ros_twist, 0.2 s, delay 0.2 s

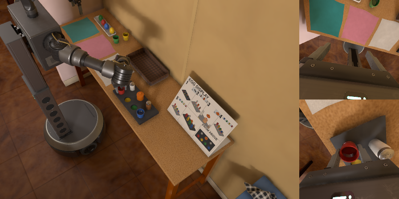R 341 -396 47, 0 0 -100, 98 -17 0, 51. L 385 201 351, 0 0 -100, 0 -100 0, 110. Camera -174 -1389 1486, 35 46 -82, 80 -60 1

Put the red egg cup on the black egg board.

right_twist: {linear: {x: 0.000, y: 0.000, z: 0.000}, angular: {x: 0.00, y: 0.00, z: 0.00}}
right_gripper: {position: 0.066}
left_twist: {linear: {x: 0.000, y: 0.000, z: 0.000}, angular: {x: 0.00, y: 0.00, z: 0.00}}
left_gripper: {position: 0.110}
